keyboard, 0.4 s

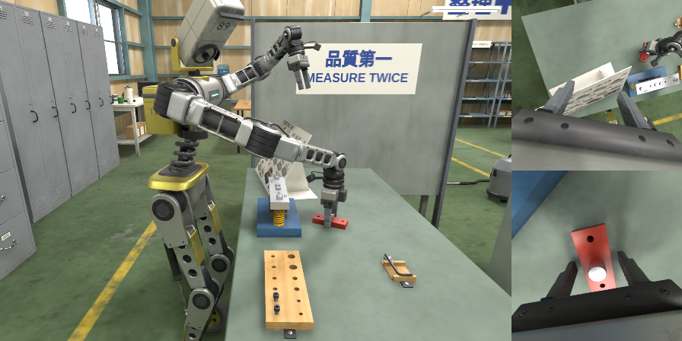R 256 494 1010, 1 100 0, 46 0 89, 70. L 199 71 1370, 26 96 -14, -46 -1 -89, 74. Base. Camera 509, 0 30 95, 100 0 0

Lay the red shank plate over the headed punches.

R> x34
